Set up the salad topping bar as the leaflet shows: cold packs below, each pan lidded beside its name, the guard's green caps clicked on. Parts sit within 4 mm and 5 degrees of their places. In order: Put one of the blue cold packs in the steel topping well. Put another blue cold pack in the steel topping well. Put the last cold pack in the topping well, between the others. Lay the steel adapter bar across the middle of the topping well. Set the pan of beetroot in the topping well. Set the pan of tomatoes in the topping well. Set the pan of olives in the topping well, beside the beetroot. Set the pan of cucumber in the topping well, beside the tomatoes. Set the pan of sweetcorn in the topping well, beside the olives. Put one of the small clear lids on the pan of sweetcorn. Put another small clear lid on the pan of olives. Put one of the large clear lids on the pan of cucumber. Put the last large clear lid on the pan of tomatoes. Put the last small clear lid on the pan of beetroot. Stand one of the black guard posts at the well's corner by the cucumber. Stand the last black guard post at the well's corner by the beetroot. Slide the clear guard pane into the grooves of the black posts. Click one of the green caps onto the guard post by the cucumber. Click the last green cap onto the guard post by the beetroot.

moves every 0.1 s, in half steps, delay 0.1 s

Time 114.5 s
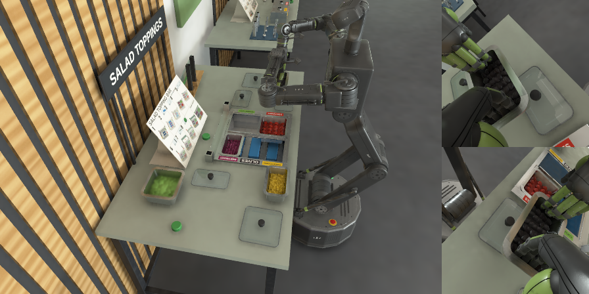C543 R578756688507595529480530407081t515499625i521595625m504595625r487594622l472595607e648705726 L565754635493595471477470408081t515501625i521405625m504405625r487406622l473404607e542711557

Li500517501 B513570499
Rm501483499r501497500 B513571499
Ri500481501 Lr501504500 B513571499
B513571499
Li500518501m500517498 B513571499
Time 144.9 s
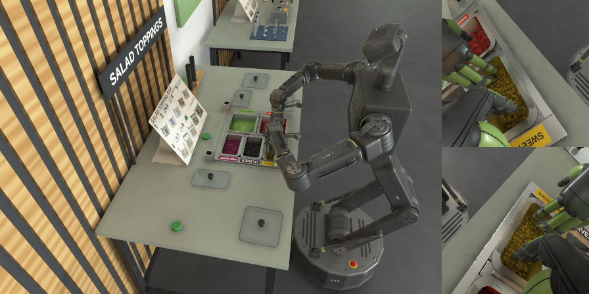C543 R560786574507595532480532407093t515489623i521594627m504600626r487605621l473601604e610730637 L551784531493595469480468407093t515511624i521404627m504400626r488395622l473400605e557725450

R504442506498502499500 L500426487503490499500i500494498
R508452522496506501500i500502499 L499432472504480499500
R511464542496510501500 L496440456506470500500
R519472563493514502500i500501500 L495442446508466501500
R523476584491516503500 L495444439509464499500
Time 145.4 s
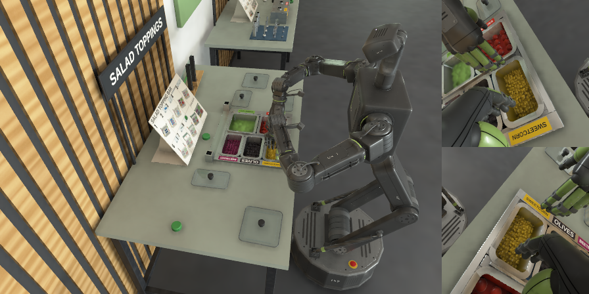C543 R562773580508596528475529408096t515489623i521603625m504604626r487605621l472603603e613725641 L550766524499596472497472404096t515510624i521396625m504396626r487395622l473400605e558718442

R527478596490516505500 L494444437508464501500e532466429
R528478600490518505500 L493446434506464500500
R527482602491518503500 L494450430506464500500
R527486602491516503500 L494452429508464503500
R527490602491516503500 L493452428508464503500
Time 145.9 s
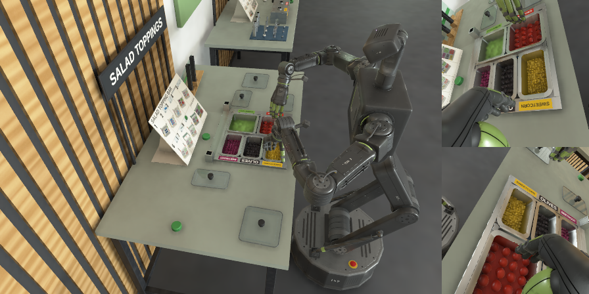C543 R568768606508598517459519411096t515489623i521604625m504604626r487605621l472603603e636718654 L548752507506598481530480407096t515510624i521396625m504396626r487395622l473400605e568710422

R527490602492518506500 L493452428508464503500
R527492602492518506500 L494454429507464504500
R529496603492516506500 L495458427507464504500
R529500603492518506500 L494460429505464504500
R528502598492518506500 L494460430505464504500
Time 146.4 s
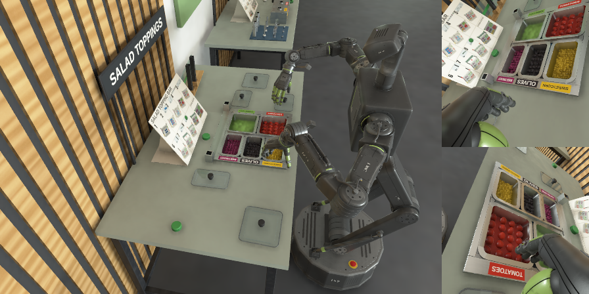C543 R575767634505600507445509417096t515489623i521604625m504604626r487605621l472603603e656710657 L547741488507599491560488421096t515510624i521396625m504396626r487395622l473400605e586704405

R523504588492518506500 L494462430504464506500
R520504572494516506500 L495464433504464506500
R516504554494512504500 L498466438504464506500
R511502535497506503500 L498470442504466508500
R506500515499502502500 L496472448504468508500
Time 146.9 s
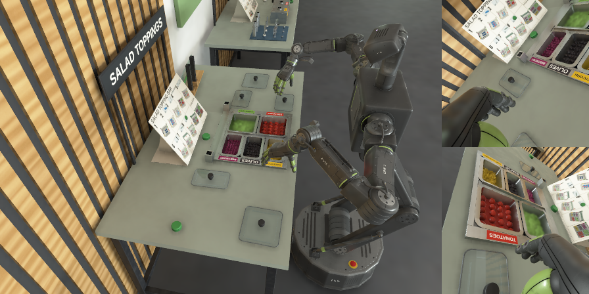C543 R580769653500600500433500426096t515489623i521604625m504604626r487605621l472603603e664705657 L545731471504600498584495446096t515510624i521396625m504396626r487395622l473400605e603700397

L497478459503474505500
L499484470501480503500
L500488481501488503500
hold
L501498498500498500500
